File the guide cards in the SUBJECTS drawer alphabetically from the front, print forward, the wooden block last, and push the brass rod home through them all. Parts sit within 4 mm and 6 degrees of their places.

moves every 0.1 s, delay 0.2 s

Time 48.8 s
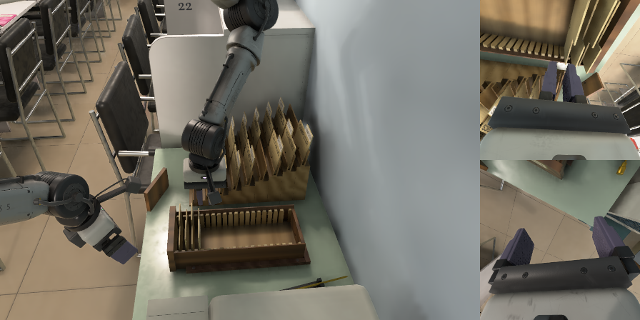C538 R439649375530592526565500424094e388560307 L482660419497600505400498492014e508564477

L515492552504500503500
L516492552505501503500
L515492552505501504500e504471524
L515492552504500504500e503471523
L516492552504500503500e501473522
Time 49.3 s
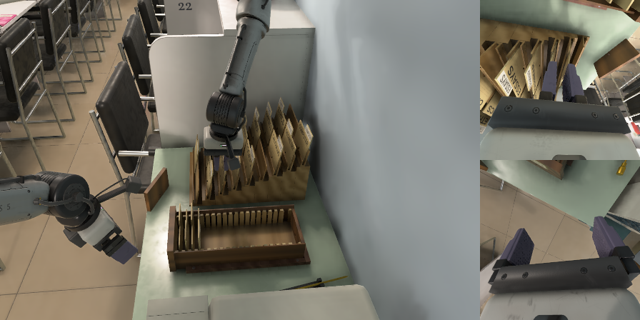C538 R439649375530592526565500424094e388560307 L491656447492599513401493492014e511550494

L515492552505500503500
L515492552505500503500
L515492552504501503500
L515492553504501503500
L515492552505500503500
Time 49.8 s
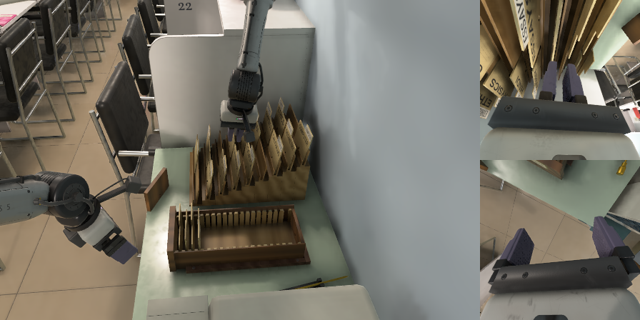C538 R439649375530592526565500424094e388560307 L499651474486597521401488492014e512536506

L515494549505500503500
L513497544504501503500
L508503531
L503507517501500501500
L500507506
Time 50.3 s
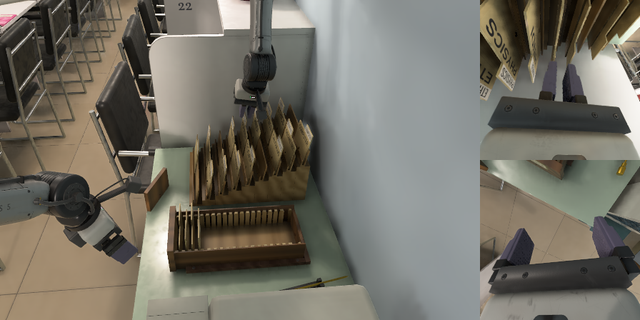C538 R439649375530592526565500424094e388560307 L508648501481594529402483492014e510527512

hold
hold
hold
L499507500
L497514500
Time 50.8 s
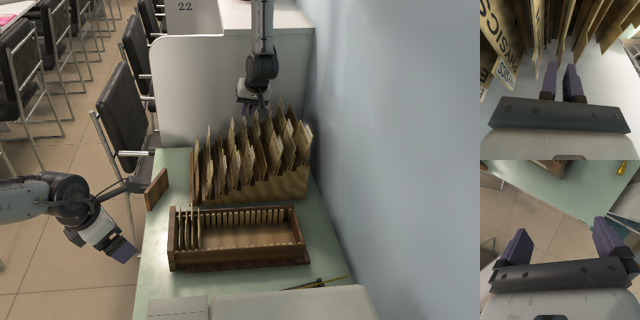C538 R439649375530592526565500424094e388560307 L509650505481594529402482492014e510528512

L496518499
L497517499
L499511499
hold
L500500500
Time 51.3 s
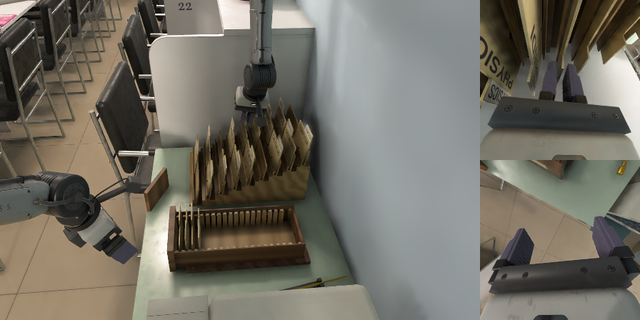C538 R439649375530592526565500424094e388560307 L507657505481594529402482492014e509534510

L500500500500500499486
hold
hold
hold
hold
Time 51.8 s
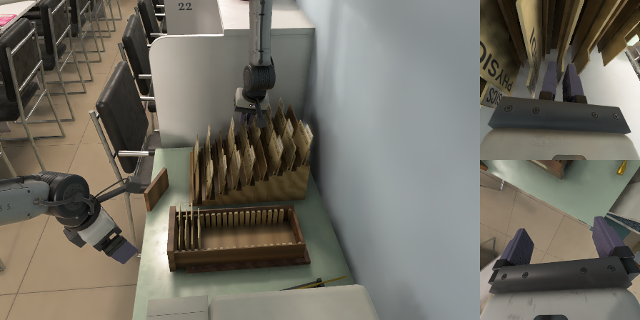C538 R439649375530592526565500424094e388560307 L507658505481594529402483492014e509535509

hold
hold
hold
L501492500
L501483500
L502468499
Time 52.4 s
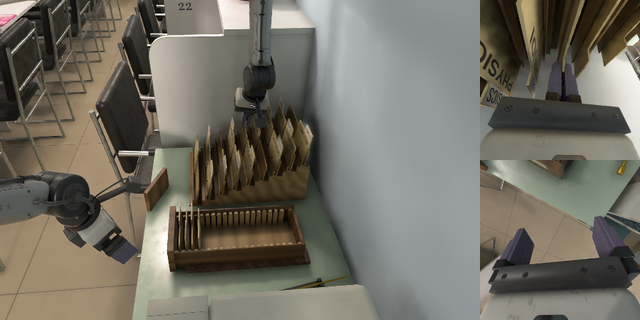C538 R439649375530592526565500424094e388560307 L507658505481594529402483492003e509535509

L500457496
L495454487
L488460477500500499500
L478477465501500497500
L472493457501500497500
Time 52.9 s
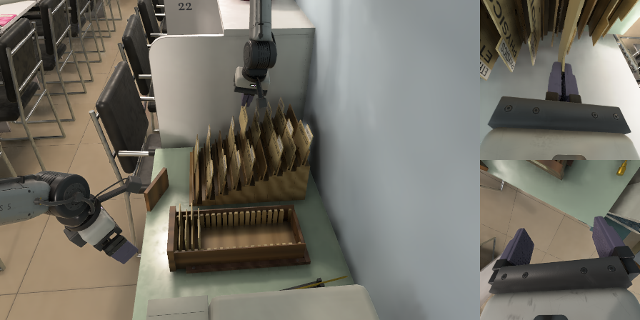C538 R439649375530592526565500424094e388560307 L506638502482594530402484492003e509520516

L471504453500500497500
L473508451500500497500
L476509450500500497500e509533477
L479508448500500497500
L484506447500500497500
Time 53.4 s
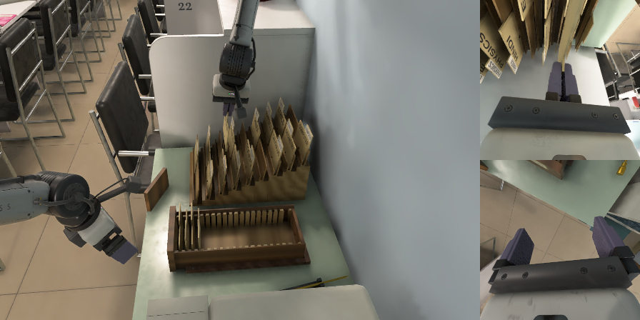C538 R439649375530592526565500424094e388560307 L492636479487594531401489492003e510525513

L485506446500500498500
L489505445500500497500
L492503445500500497500
L494502445500500497500
L494503445500500498500
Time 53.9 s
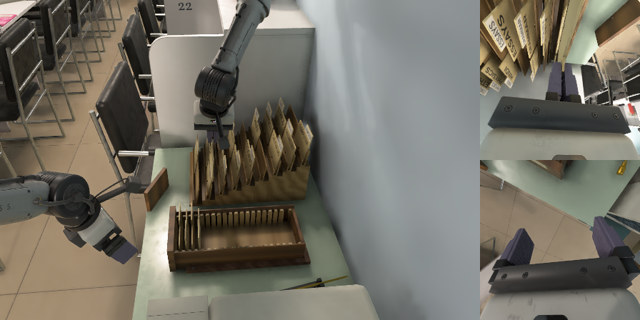C538 R439649375530592526565500424094e389560307 L484640450493595531400495492003e513544497

L495506445500500498500e501527454
L495512448500500498500e498526453
L496525458500500498500
L497534471
L498532486500500499500
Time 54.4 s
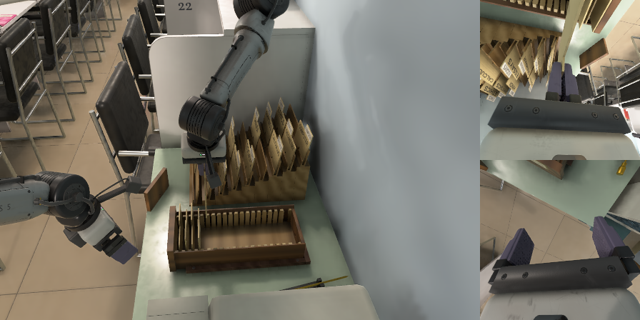C538 R439649375530592526565500424094e388560307 L480644422496595531400499491003e513559474

L500522495
L501511500
hold
hold
hold
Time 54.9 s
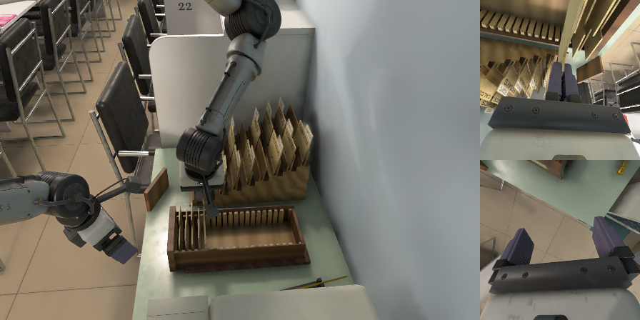C538 R439649375530592526565500424094e389560307 L479656416497595531400500491003e508567465

L500506500
L500513500
L499518500
L500521500
L500525500
L500528500
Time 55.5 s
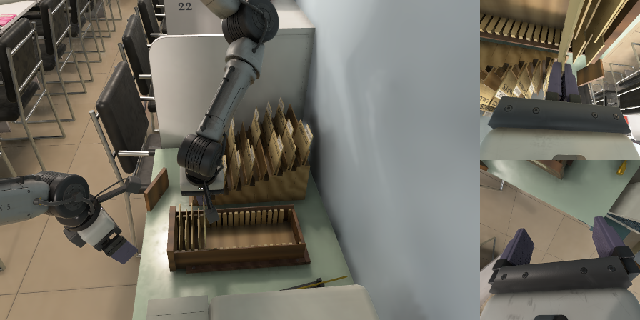C538 R439649375530592526565500424094e388560307 L479660416497595531400500491003e507570463

L500524500
L500518500500500499511
L500509500
hold
L501500500
